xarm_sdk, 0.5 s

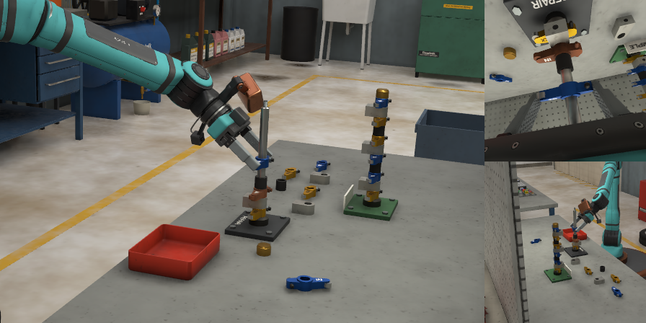R 408 525 161, 73 22 -64, -29 96 0, 82. Camera 1331 -882 615, -55 79 -26, 81 58 5
arm.set_servo_cartesian([407.8, 525.5, 160.7, -179.8, 49.9, -163.0])
arm.set_gripper_position(635)

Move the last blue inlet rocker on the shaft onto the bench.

arm.set_servo_cartesian([407.0, 525.9, 288.0, -180.0, 50.0, -163.1])
arm.set_gripper_position(560)
